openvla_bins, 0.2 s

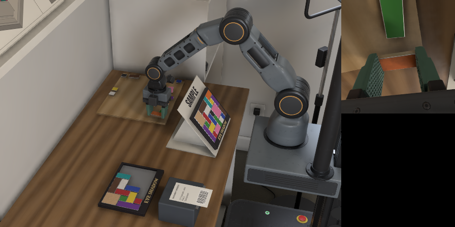R -51 -6 1888, -1 82 57, 94 20 -28, 46. Base. Camera 1111, 1 -82 -57

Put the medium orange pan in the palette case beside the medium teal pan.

125 112 106 128 138 135 99 128 128 128
